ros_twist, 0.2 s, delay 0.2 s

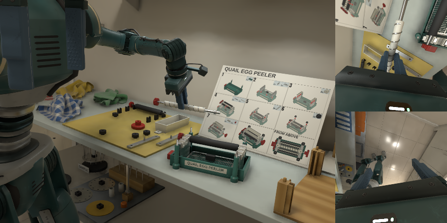R 303 -372 1243, 0 0 -100, 0 -100 0, 110. L 372 390 1007, 14 38 -91, -31 -86 -41, 17. Base. Camera 481 -707 1304, -14 95 -28, 99 16 4

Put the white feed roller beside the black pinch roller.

right_twist: {linear: {x: 0.000, y: 0.000, z: 0.000}, angular: {x: 0.00, y: 0.00, z: 0.00}}
right_gripper: {position: 0.110}
left_twist: {linear: {x: 0.134, y: -0.190, z: -0.054}, angular: {x: 0.26, y: -0.07, z: 0.11}}
left_gripper: {position: 0.000}
cmd_vel: {linear: {x: 0.000, y: 0.000}, angular: {z: 0.00}}
